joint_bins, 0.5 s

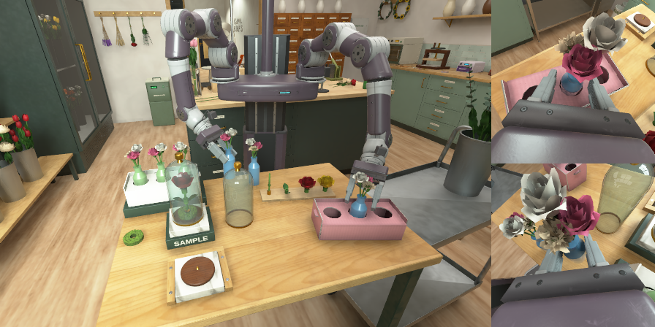R joints 22 46 35 104 101 52 -7, 410 -144 146, 37 68 -63, 88 -47 0, 43. L joints 23 69 24 71 116 45 19, 601 259 93, 70 -39 -59, -48 -88 1, 61. Torso joints 887. Base. Camera 1211 -43 535, -89 -5 -46, -4 100 -2

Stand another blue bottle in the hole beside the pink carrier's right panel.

66 95 119 129 158 117 179 88 152 92 130 185 115 143 103 189 129 128 128 128
